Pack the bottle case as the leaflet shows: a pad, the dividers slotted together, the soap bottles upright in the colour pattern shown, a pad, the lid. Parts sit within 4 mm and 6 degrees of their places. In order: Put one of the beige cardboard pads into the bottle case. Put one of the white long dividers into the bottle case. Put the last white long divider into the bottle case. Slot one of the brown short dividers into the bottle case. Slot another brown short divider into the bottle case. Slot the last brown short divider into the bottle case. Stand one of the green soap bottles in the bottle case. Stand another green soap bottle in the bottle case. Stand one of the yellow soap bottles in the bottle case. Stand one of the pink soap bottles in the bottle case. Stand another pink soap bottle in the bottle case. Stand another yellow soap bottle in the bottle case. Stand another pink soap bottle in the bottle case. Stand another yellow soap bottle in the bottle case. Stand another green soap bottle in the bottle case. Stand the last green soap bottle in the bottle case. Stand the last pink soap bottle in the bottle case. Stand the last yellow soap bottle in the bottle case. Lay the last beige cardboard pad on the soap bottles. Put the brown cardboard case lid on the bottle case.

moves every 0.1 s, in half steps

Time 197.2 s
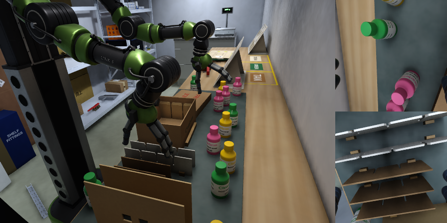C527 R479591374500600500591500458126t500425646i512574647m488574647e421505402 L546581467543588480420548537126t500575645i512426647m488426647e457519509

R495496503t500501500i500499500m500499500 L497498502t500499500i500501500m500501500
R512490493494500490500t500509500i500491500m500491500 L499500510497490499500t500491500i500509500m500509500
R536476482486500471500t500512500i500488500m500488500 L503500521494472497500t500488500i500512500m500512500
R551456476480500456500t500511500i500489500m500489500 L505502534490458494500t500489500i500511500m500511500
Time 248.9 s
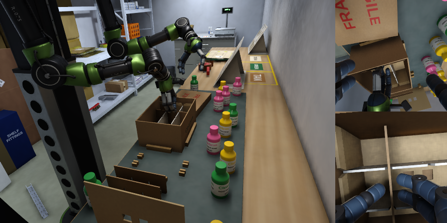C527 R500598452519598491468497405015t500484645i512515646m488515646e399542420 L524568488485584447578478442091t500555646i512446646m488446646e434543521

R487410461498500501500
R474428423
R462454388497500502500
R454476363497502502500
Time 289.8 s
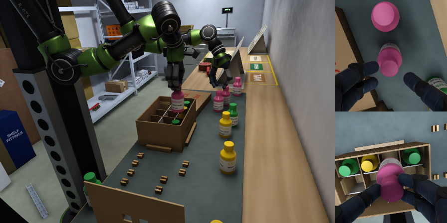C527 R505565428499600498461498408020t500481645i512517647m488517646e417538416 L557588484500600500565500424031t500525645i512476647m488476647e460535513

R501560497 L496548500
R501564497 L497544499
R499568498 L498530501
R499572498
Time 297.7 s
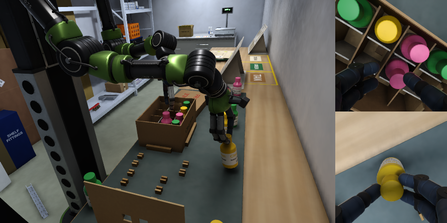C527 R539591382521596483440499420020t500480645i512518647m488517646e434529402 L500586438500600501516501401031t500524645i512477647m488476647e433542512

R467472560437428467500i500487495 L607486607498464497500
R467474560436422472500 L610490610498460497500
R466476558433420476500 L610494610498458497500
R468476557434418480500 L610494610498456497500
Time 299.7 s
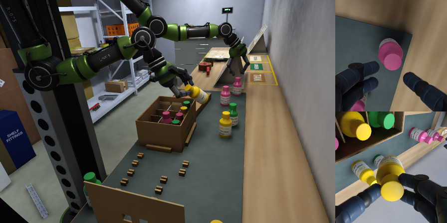C527 R514569433563566540511441580019t500481645i512518646m488517646e397543417 L593587529508600498598492482031t500524645i512477647m488476647e485519526

R473474559439412514500
R470476561438414517500
R471476562439414518500
R470478565440416520500 L496496498499500498500
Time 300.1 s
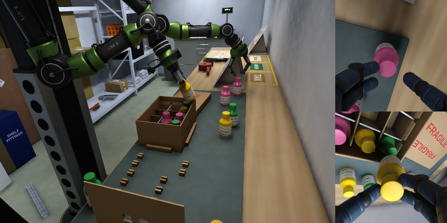C527 R510566442538584539474469592019t500481645i512518646m488517646e405541421 L594588530508600499598491484031t500524645i512477647m488476647e487518526

R471480567441418522500
R471484567444424523500
R473492559449434524500
R478500547458446524500
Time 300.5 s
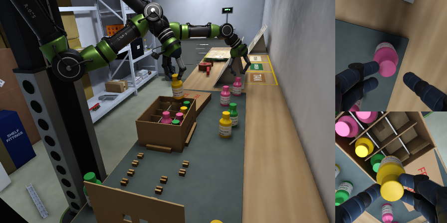C527 R504563455508599514431495572019t500481645i512518646m488517646e413539428 L594588530509600498598491484031t500524645i512477647m488476647e486518526

R485506529471462519500
R489504513485480511500
hold
hold
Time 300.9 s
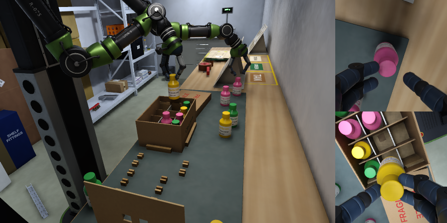C527 R502564458498600502420498560019t500481645i512518646m488517646e416537431 L594588530509600498598491484031t500524645i512477647m488476647e486518526

R497498499
hold
L497498499
R497502499500500500500 L497500499
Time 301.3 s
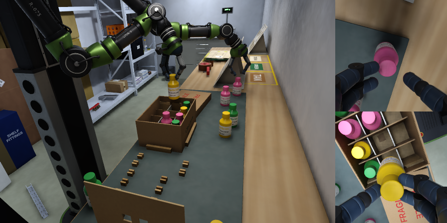C527 R502564458498600502420497560019t500481645i512518646m488517646e416537431 L594588530509600498598491484031t500524645i512477647m488476647e486518526

R497522499498500501500 L497516499
R500544500496500500500 L495534498503500501500
R499558503496500500500 L495544498
R499564503 L495544498
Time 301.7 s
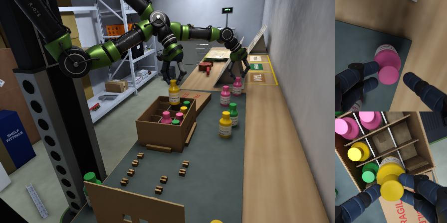C527 R502572459498600500420498560019t500481645i512518646m488517646e415538431 L594594530508600499598492484031t500524645i512477647m488476647e488517526

R498568501 L495530498
R497572499
R497576499
R496578498
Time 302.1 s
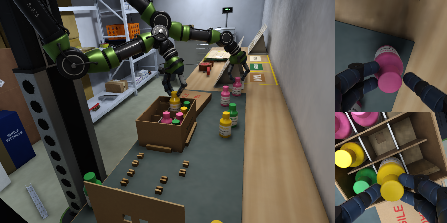C527 R503585459498600500420498560019t500481645i512518646m488517646e413538430 L594597530508600499598492484031t500524645i512477647m488476647e489516526

R496568498 L497496499
R496554498
R497530499 L497496499
R497514499
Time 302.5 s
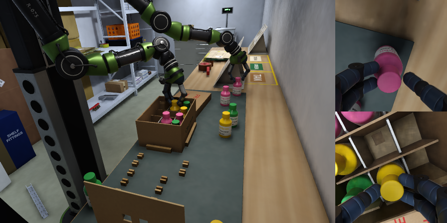C527 R503594459498600500420498560019t500481645i512518646m488517646e412539430 L594597530508600499598492484031t500524645i512477647m488476647e490515526

hold
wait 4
R496498498 L496496498
L495496496
hold
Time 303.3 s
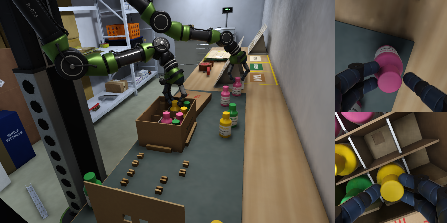C527 R502595459498600500420499560019t500481645i512518646m488517646e412539430 L594597530508600499598492484031t500524645i512477647m488476647e489516526

hold
hold
Rt500511496i500490496m500492497 Lt500496500i500505500m500504500
Rt500504499i500496499m500497499 L497496499m500505500
Rt500499500i500501500m500501500 Lt500496500i500506500m500505500
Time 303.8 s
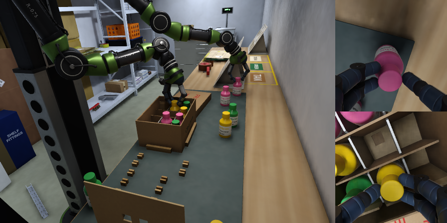C527 R502595459498600500420499560020t500480645i512518647m488517646e412539430 L594597530508600499598492484025t500522645i512479647m488479647e489516526

Rt500498500i500502500m500502500 Lt500496500i500506500m500505500
Rt500497500i500503500m500503500 Lt500501500i500501500m500505500
Lt500497499i500503499m500503499
Rt500498500i500502500m500502500 Lt500491497i500508497m500506498
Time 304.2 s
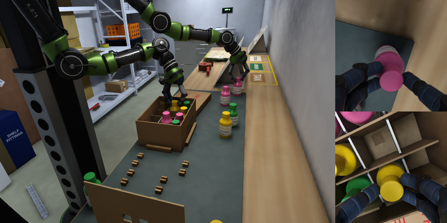C527 R502594459498600500420499560026t500477645i512521647m488520646e412539430 L594597530508600499598492484023t500522646i512481647m488482647e489516526

Ri500503500m500503500 Lt500484494i500511495m500509496
R499494498 L496492498t500488496i500509497m500507497
R498470497 L495464496499502498500i500510497m500508497
R498446485500502500500t500499501 L489432493500506500500
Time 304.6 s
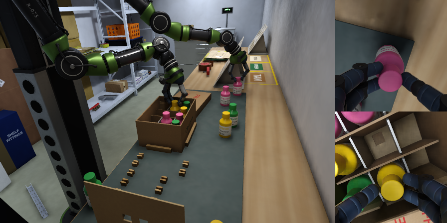C527 R503593458498600500420498560030t500476645i512523647m488523646e412539430 L594596530508600499598492483020t500519645i512481647m488482646e488517526

R502444446500504500500 L475398480500512500500
R507458402497508499500 L454384464500518500500t500489496i500511496m500509497
R512474362497512499500m500501500 L431386443500522500500t500487496i500512496m500511497
R513484345496516498500 L415398427501524502500t500486495i500513495m500512496
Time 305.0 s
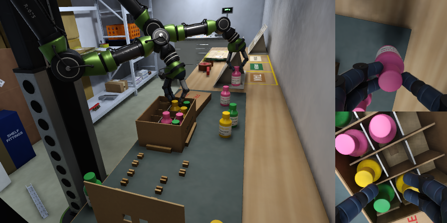C527 R504585445498600499423499564031t500475646i512524647m488523646e411540426 L588578524509600498596491474020t500519645i512482647m488482646e479525524

R513488341498516497500 L402416416501526502500t500485495i500514495
R515490340498518497500 L395430408502528503500
R514494338496518498500 L388444405500530504500
R515494340496518498500 L386454401500530504500
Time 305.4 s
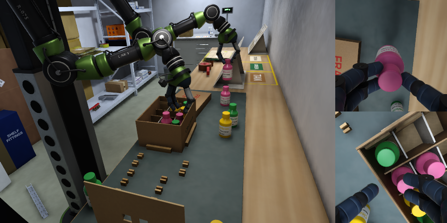C527 R507584416499600499430500571031t500475646i512524647m488524646e410540419 L570565509508600498591492459020t500519645i512482647m488482647e466533520

R513496341496520498500 L384464400499532503500
R513496341495520496500 L383470399501532502500
R514498338495520496500 L383476399501532502500
R514498338495520496500 L382480397500532504500
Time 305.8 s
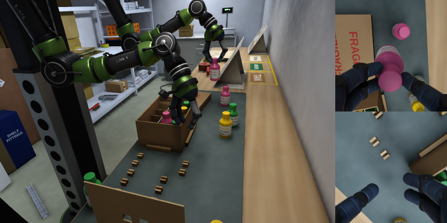C527 R510583392500600497438502578031t500475646i512524647m488524646e413539413 L553559494507600497583492445020t500519645i512482647m488482647e453538516

R514500338495520496500 L382486397500532504500
R515500340494520497500 L382492397499532503500
R516500342495520498500 L383496399499530503500
R516500342496518498500 L383500399499530503500
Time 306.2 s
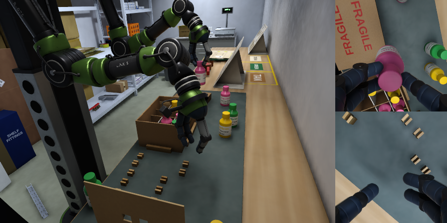C527 R512584363501600495448505585031t500475646i512524647m488524646e421536405 L533557476506600497571494430020t500519645i512482647m488482647e442541514

R515502340496518498500 L383506399499528503500
R516504342495518496500 L383512399499528503500
R516506346495516496500 L386518401499526503500
R514510354496514498500 L396524410499522503500
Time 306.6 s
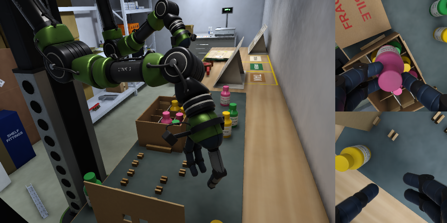C527 R516585332502600493459507591031t500475646i512524647m488524646e431528393 L510559456504600496557495418020t500519645i512482647m488482647e433543515

R512514376496512498500 L412534426499518503500
R509516403496510498500 L434538445499514503500
R505512444 L462528469
R503504477
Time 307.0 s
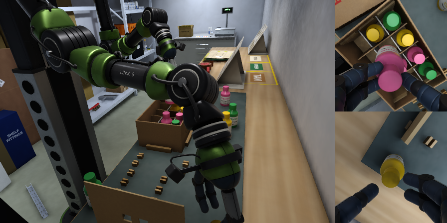C527 R518588312502600492465508593031t500475646i512524647m488524646e439519381 L498565445503600497549496413020t500519645i512482647m488482647e428543516

R501498497 L493502499
hold
hold
R498498504500500500500
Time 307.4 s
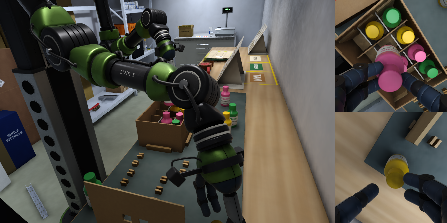C527 R518588312503600491465509593031t500475646i512524647m488524646e439518381 L497565444502600496549496413020t500519645i512482647m488482647e428543516

hold
L500500504
hold
L500500504
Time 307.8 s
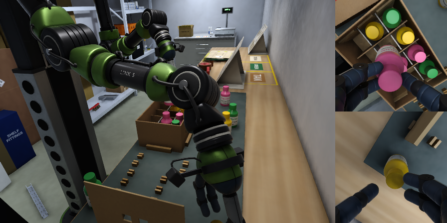C527 R518588312503600492465509593031t500475646i512524647m488524646e439518381 L497566445502600496549496413020t500519645i512482647m488482647e428543516

R499496503
hold
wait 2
R498516504 L498520504501502497500
R498534505 L498544504500502496500
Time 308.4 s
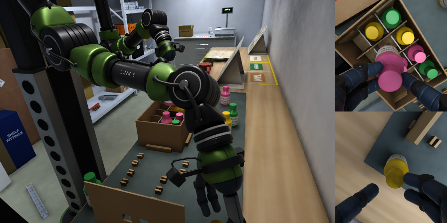C527 R518589312503600492465509593031t500475646i512524647m488524646e440518381 L497566445503600496548495413020t500519645i512482647m488482647e428543516

R497546506 L496562505
R498542505 L498564504t500486495m500513495
R498528504 L498568504
L499570503
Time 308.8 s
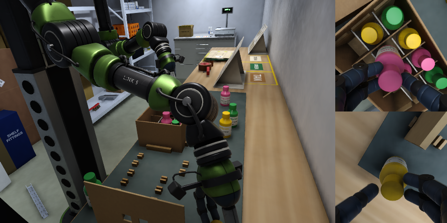C527 R518596312502600492465509593031t500475646i512524647m488524646e442516379 L497578445504600496548495412020t500519645i512482647m488482647e424543519

L499576503
L498578501
L498568501
L499552503
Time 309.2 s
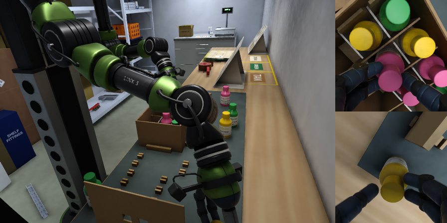C527 R518597312503600492465509593031t500475646i512524647m488524646e442516379 L497591445504600496548495412020t500519645i512482647m488482646e423543521

L499530503
hold
hold
hold
hold
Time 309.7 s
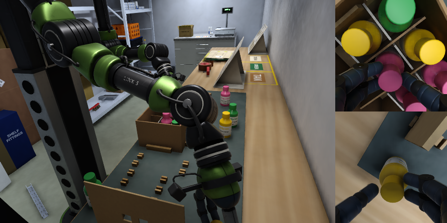C527 R518597312503600492465509593031t500475646i512524647m488524646e442515379 L497595445504600496548495412020t500519645i512482647m488482646e423543521

hold
R498496504
R498496505
hold
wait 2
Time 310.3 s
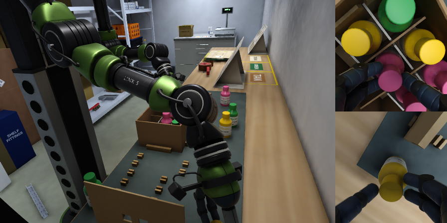C527 R518597313503600492465509593031t500475646i512524647m488524646e442516380 L497595445504600496548495412020t500519645i512482647m488482646e423543521

Rt500505500i500495500m500496500 Lt500489496i500511496m500510496
Rt500506500 Lt500496499i500504499m500503499
Rt500506500i500495500m500496500 Lt500501500i500499500m500499500
Rt500506500i500494500m500496500 Lt500502500i500498500m500498500
Rt500500499i500499499m500496500 Lt500503500i500497500m500497500
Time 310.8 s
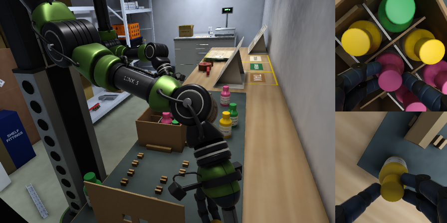C527 R518597313503600492465509593023t500480646i512520647m488520646e442516380 L497595445504600496548495412023t500521645i512480647m488481647e423543521

Rt500500499m500495500 Lt500503500i500497500m500497500
Rt500506498i500495498m500498499
Rt500514496i500491498m500495498 Lt500501500i500498500m500498500
R498492504t500516495i500490498m500494498 L497494502t500501500m500498500
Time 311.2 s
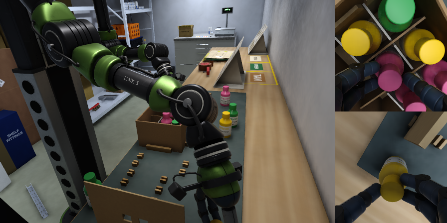C527 R518597313503600492465509593021t500482645i512520647m488519646e442516380 L497595445504600496548495412029t500523645i512477647m488478647e423543521

R494470513500498500500t500513495i500489497m500492497 L497472502
R489444529500496500500i500488496m500491497 L504450502
R481426564500494500500i500487496 L533440502497506499500
R470424597500492500500t500512495i500486495m500489496 L571446503497514499500
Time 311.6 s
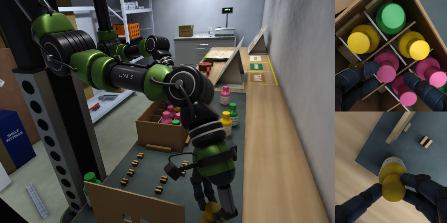C527 R516588319503600492463509592020t500483645i512520647m488519647e436522384 L500588445504600495546494411031t500524645i512476647m488476647e424543520

R462430623503488501500t500514495i500485495m500488496 L608462503495522498500
R460438636503488501500t500515494i500484494m500487495 L631476504493528499500
R460444640503486501500 L643486504492532498500
R461450642501486502500 L647492504492534498500
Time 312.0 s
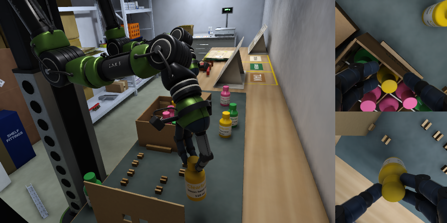C527 R510577342504600493456509589019t500483645i512519647m488519646e424533398 L523584445503600491530490405031t500524645i512476647m488476647e439541511

R459452643502486503500 L647496504492534498500
R457454644504486502500 L645498505492534498500
R456458645504486502500 L641502505492530498500
R456462645504484502500 L631508504492528498500
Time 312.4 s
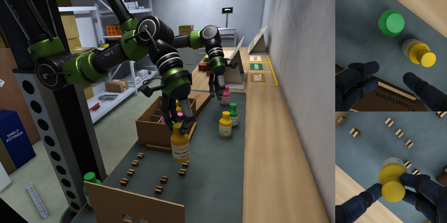C527 R503570364504600494449508586019t500483645i512519647m488519646e413539408 L546584445502599486513486402031t500524645i512476647m488476647e463533504

R456464645504484502500 L608516503494522497500
R458466645503486501500 L582520502496516498500
R457470646503486501500 L547516501
R456474645501486502500 L520506503499504498500
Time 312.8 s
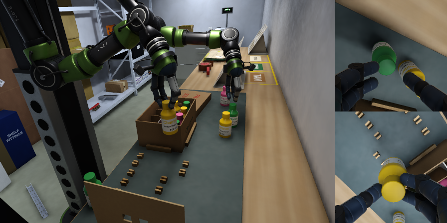C527 R495564393504600495440507580019t500483645i512519647m488519646e403542415 L563588445500599483501483401031t500524645i512476647m488476647e481520500

R456482642504488502500
R459490634504490502500
R467506613503492501500
R475518585501492502500 L497500499
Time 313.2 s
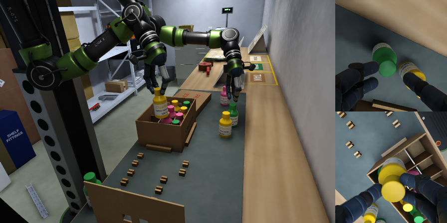C527 R489562413504600496436506576019t500483645i512519647m488519646e397543418 L563588446501598483501483402031t500524645i512476647m488476647e482520500

R485518550
R492510523
hold
R498500501
hold
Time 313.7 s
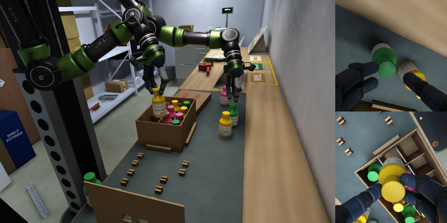C527 R488565419503600496434505575019t500483645i512519647m488519646e396543418 L563588445501598483501483402031t500524645i512476647m488476647e482520500

hold
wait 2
R499500498 L496496500
hold
hold
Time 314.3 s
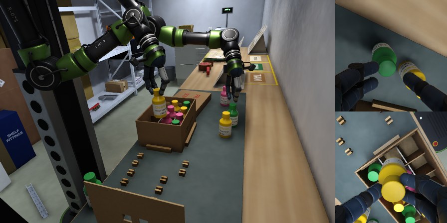C527 R488565419503600496434505575019t500483645i512519647m488519646e396543418 L563588445501598483501483402031t500524645i512476647m488476647e481520500

hold
R502520499502500503500 L497518499
R504542495501502506500 L496536500
R504558495501502506500 L495548498
R500564496 L496546500
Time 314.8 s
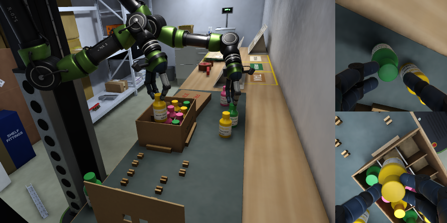C527 R489571418500600497435503576019t500483645i512519647m488519646e396543418 L563593445501598483501483402031t500524645i512476647m488476647e483519500

R496568498 L496530500
R497572499t500514495m500487495 L497512499500500500500
R497576499
R498578501 L497498502
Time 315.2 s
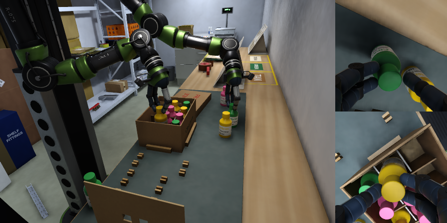C527 R489584418500600497435502576019t500482645i512519647m488518646e393543418 L563597445501598483501483402031t500524645i512476647m488476647e484517499

R497568502
R498554501
R498530501
R497512499
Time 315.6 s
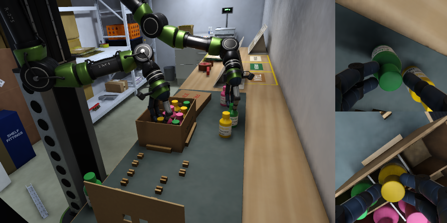C527 R489594418500600497435502576019t500482645i512519647m488518646e392543418 L563597445501599483501483401031t500524645i512476647m488476647e484517499

hold
hold
hold
R498498501t500511496i500488496m500490496 L497498499t500497501i500506500m500505500
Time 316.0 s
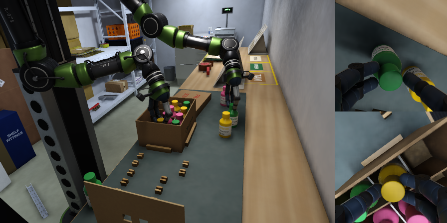C527 R488595418500600497435502576019t500482645i512519647m488518646e392543417 L563597445501599483501483401031t500524645i512476647m488476647e484517499

Rt500504499i500496499m500497499 Lt500496501
Rt500499500i500501500m500501500 Lt500496500i500506499m500506499
Rt500498500i500502500m500502500 Lt500494500i500507500m500506500
Rt500497500i500503500m500503500 Lt500498499i500502499m500501499
Rt500497500i500503500m500503500 Lt500493498i500506498m500504499
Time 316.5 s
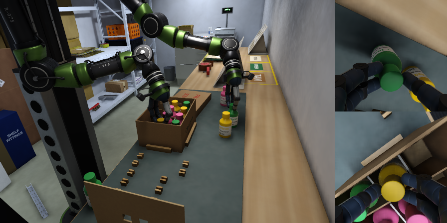C527 R488595418500600497435502576025t500480645i512522647m488521646e392543417 L563597445501599483501483401023t500521646i512481648m488481647e484517499

Ri500503500m500503500 Lt500487495i500511496m500509497
Lt500483493i500514495m500513496
Rt500498500
Ri500500499m500499500 Li500515495
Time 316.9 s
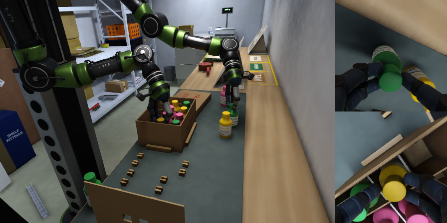C527 R489595418500600497435502576030t500477646i512525647m488523646e392543417 L563597445501599483501483401020t500519645i512481647m488482647e484517499

R497496499m500499500 L496492500m500513495
R497472499t500499500i500499500m500500501 L496464500500504500500
R494448494500502500500m500501500 L490428499500510500500
R475442468497514499500 L474392494500518500500
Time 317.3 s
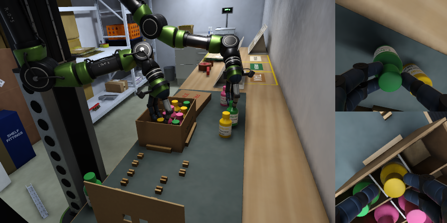C527 R488591418500600497435502576031t500476646i512524647m488523647e392543417 L562592445500599483499483401020t500518645i512482647m488482647e483519500

R453452437497530499500 L450374489500526500500
R431468406495546498500 L420374481502534499500
R420478387493556499500 L394384475503540501500
R413488379490564499500 L374406468503544501500
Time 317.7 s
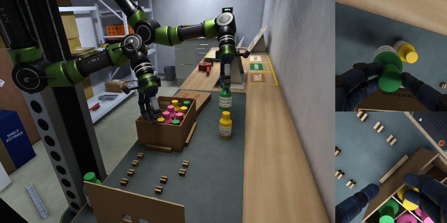C527 R479584404500600495454505589031t500476646i512524647m488524646e385543416 L551571442498599483480483403020t500518645i512482647m488482647e475525500

R414492376490568499500 L361424466503544501500
R413498379490572499500 L353442464503546501500
R415500378488572500500 L348456462503546501500
R413502379488572500500 L345468461503548501500
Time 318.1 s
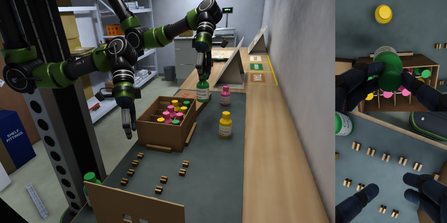C527 R464583382498600490495509599031t500476646i512524647m488524646e379543417 L526559436495599486455485412020t500518645i512482647m488482647e464531499

R415504378488570500500 L344480460503546501500
R417508382490564499500 L342490461503546501500
R421514389491558500500 L342500461503544501500
R433520407491546500500 L348512462503540501500
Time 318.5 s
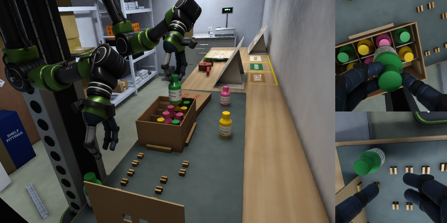C527 R449585361494599487534514593031t500476646i512524647m488524646e380543419 L499557429493599490433488427020t500518645i512482647m488482647e452536498

R450522427494536501500 L357522466501536502500
R469518458 L383536472501530502500
R485508481 L413542480501524502500
L450532489
